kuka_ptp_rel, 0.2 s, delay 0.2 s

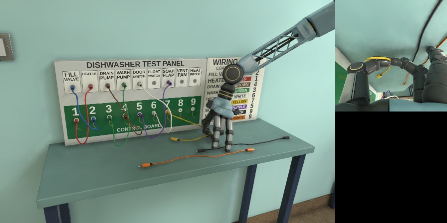R joints 59 84 54 103 -72 39 -130, 664 -99 18, 6 34 -94, -93 36 7, 0, tips 0 -11 157, 30 99 174, 0 6 159, -30 94 177. Torso joints 705. Camera 118 626 450, 70 -62 -34, -66 -75 3

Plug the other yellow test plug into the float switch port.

PTP_REL {A1 -0.26, A2 -0.90, A3 -0.18, A4 1.28, A5 -0.56, A6 -0.71, A7 1.60}
